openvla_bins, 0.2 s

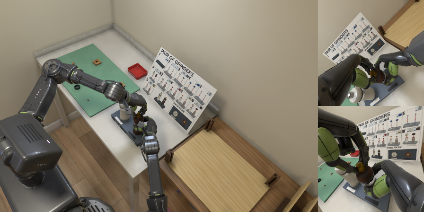R -101 88 1214, -66 -8 74, 65 -56 52, 41, tips 15 18 124, 23 73 125, 6 74 125, -10 43 56, -22 42 51. L -101 39 1159, -8 63 77, -85 36 -38, 11, tips 14 -33 124, 23 -62 125, 6 -57 124, -10 -40 59, -21 -40 54. Base. Camera 1113, 7 -63 -78

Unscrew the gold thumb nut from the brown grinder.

128 128 128 128 128 128 71 128 128 128 128 128 128 128 128 128 128 128 128 128 128 128 128 128 128 133 77 65 1 128 128 128 128 129 128 128 128 128 128 127 127 128 128 127 128 128 128
